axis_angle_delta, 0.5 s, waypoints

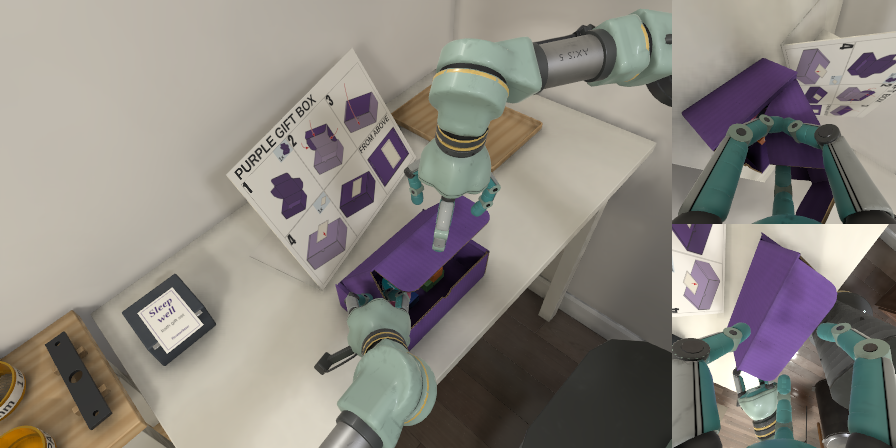R 483 -30 255, 9 1 -100, -100 -1 -9, 84, tips 0 -51 146, 43 25 147, -43 25 146. L 521 100 125, 68 -46 -57, 73 40 55, 2, tips 0 4 145, 6 -3 145, -14 -10 143. Base. Camera 210 345 798, 54 -36 -76, -67 -73 -13

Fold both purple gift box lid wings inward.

right position: 0.4 4.5 -2.5; rotation: -0.69 0.68 0.25 0.5; gripper: 8.5; thumb: 0.0 0.0 0.0; index: 0.0 0.0 0.0; middle: -0.1 0.1 0.1
left position: 0.0 0.1 -0.2; rotation: -0.26 0.91 -0.32 0.4; gripper: 1.0; thumb: 0.0 -1.9 -1.2; index: -2.5 1.4 -1.9; middle: 1.6 1.1 -1.1
base: 0.0 0.0 0.0
